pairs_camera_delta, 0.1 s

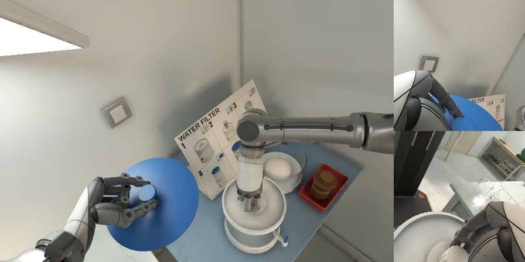R 167 198 717, 15 66 74, -27 75 -61, 30, tips 15 27 134, 27 73 136, 7 74 135, -11 43 68. L -93 118 451, 78 3 62, 48 61 -63, 14, tips 15 -30 133, 18 -72 135, 7 -49 68, -11 -46 60. Base. Camera 889, -14 -66 -74

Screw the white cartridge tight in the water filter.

R: position x=+1 y=+0 z=+1 rotation rx=+4.0 ry=+18.0 rz=+21.0 grip=-15 thumb thumb_x=+4 thumb_y=+38 thumb_z=-15 index index_x=-4 index_y=-22 index_z=-7 middle middle_x=+0 middle_y=-18 middle_z=-7 ring ring_x=+0 ring_y=+0 ring_z=-2 | L: position x=+1 y=-1 z=-1 rotation rx=+0.0 ry=-0.1 rz=+0.0 grip=-14 thumb thumb_x=+6 thumb_y=-36 thumb_z=-15 index index_x=+4 index_y=+34 index_z=-15 middle middle_x=+0 middle_y=+0 middle_z=+0 ring ring_x=+0 ring_y=+0 ring_z=+0 | base forward=+0 left=+0 turn_left=+0.0
